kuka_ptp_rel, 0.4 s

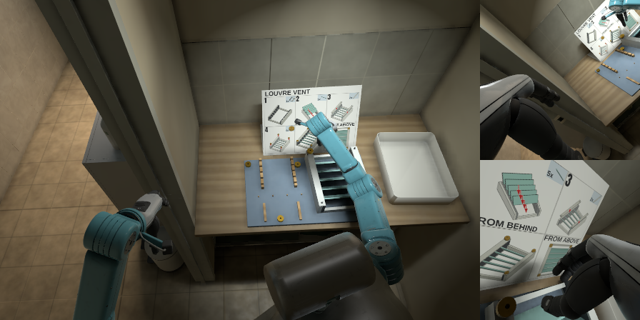R joints 68 41 -23 78 9 -115 68, 582 -506 154, 0 0 -100, 19 -98 0, 34, tips 15 22 124, 21 71 125, 4 71 125. L joints 140 44 -65 85 108 -106 20, 434 217 509, 0 0 -100, -82 57 0, 96, tips 15 12 123, 21 -106 124, 4 -106 125. Torso joints 225. Base. Camera 54 206 1216, 50 -29 -82, -55 -84 -4

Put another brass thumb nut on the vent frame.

R: PTP_REL {A1 -1.61, A2 0.09, A3 0.13, A4 4.32, A5 2.41, A6 1.25, A7 -3.53}
R: GRIP(34.0)
L: PTP_REL {A1 0.03, A2 -0.02, A3 0.01, A4 0.04, A5 0.02, A6 -0.01, A7 0.06}
SET_base({forward -0.2, left -0.3, turn_left 0.00})
